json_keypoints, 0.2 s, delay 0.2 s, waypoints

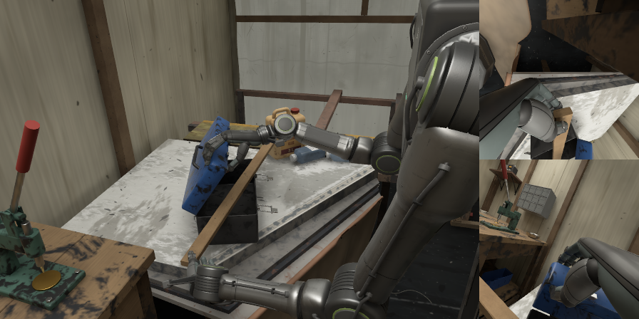R 657 -225 895, 47 44 -77, 75 25 61, 41, tips 18 32 147, 26 91 149, 5 91 149, -15 92 145, -33 94 130. L 642 29 728, 60 -80 0, 0 0 100, 13, tips 18 -40 148, 25 -71 150, 5 -72 149, -15 -65 145, -33 -67 130. Camera 171 779 1505, 33 -82 -47, -93 -35 -5
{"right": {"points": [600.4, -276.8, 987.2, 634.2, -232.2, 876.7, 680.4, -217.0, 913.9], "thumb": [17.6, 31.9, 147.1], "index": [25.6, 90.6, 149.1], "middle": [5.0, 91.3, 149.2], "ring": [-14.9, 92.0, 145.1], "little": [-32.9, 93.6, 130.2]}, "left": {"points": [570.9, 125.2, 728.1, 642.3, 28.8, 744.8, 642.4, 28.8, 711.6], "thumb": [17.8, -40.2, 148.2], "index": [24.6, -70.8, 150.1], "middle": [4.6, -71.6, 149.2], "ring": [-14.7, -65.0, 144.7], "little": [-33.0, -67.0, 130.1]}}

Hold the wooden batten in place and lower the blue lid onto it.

{"right": {"points": [547.5, -296.7, 940.7, 609.4, -243.4, 849.9, 637.0, -234.8, 885.3], "thumb": [19.2, 42.1, 145.1], "index": [25.1, 83.7, 148.1], "middle": [4.9, 86.6, 147.9], "ring": [-14.9, 88.4, 144.4], "little": [-32.9, 92.7, 130.2]}, "left": {"points": [571.2, 125.0, 727.8, 642.4, 28.5, 738.4, 642.5, 28.4, 718.0], "thumb": [18.8, -56.2, 143.2], "index": [24.0, -59.2, 146.5], "middle": [4.8, -66.7, 147.2], "ring": [-14.7, -65.0, 144.8], "little": [-32.9, -66.9, 130.1]}}
